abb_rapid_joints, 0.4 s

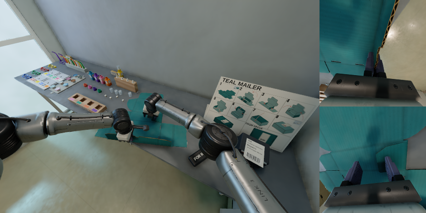R joints 79 -1 -86 50 74 -69 61, 680 62 796, 25 17 -95, -13 -97 -20, 60. L joints 101 34 -119 103 95 -66 -32, 514 166 804, 0 0 -100, -99 13 0, 2. Torso joints 202. Head 0 47. Camera 240 1 1352, 68 0 -73, 0 -100 0
T_ROB_R: MoveAbsJ [78.9,-0.6,-86.0,50.0,73.7,-69.4,60.6], vmax, fine, tool0;
T_ROB_R: g_MoveTo 59.7;
T_ROB_L: MoveAbsJ [101.2,34.3,-119.3,103.1,94.6,-65.6,-31.9], vmax, fine, tool0;
T_ROB_L: g_MoveTo 2.1;
Set_torso [202.5];
Set_head [-0.1,47.0];

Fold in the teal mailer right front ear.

T_ROB_R: MoveAbsJ [82.0,12.1,-83.4,70.0,76.7,-75.0,64.0], vmax, fine, tool0;
T_ROB_L: MoveAbsJ [101.1,34.2,-119.5,103.1,94.5,-65.7,-32.2], vmax, fine, tool0;
T_ROB_L: g_MoveTo 0.0;
Set_head [0.1,47.0];
